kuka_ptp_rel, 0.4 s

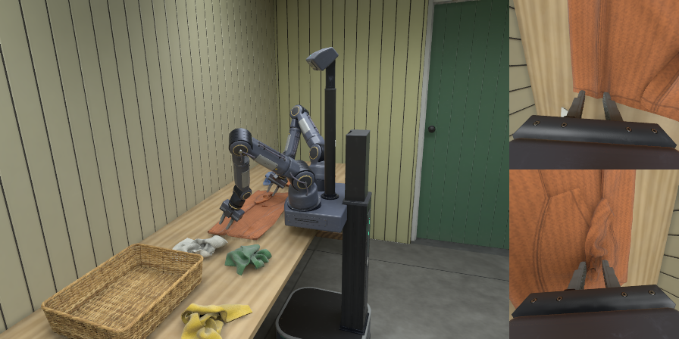R joints 35 43 19 138 -154 39 33, 389 -244 853, 50 0 -86, 86 1 50, 30. L joints 36 42 20 129 -148 30 24, 437 262 854, 51 -2 -86, -86 4 -51, 33. Torso joints 570. Base. Camera -413 1718 1612, 40 -87 -28, -91 -40 -5

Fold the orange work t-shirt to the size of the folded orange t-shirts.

R: PTP_REL {A1 -11.35, A2 -5.01, A3 -5.09, A4 -5.00, A5 18.20, A6 -9.94, A7 -9.24}
L: PTP_REL {A1 -21.60, A2 -6.92, A3 -22.21, A4 -5.01, A5 24.92, A6 -20.07, A7 -20.07}
L: GRIP(36.3)
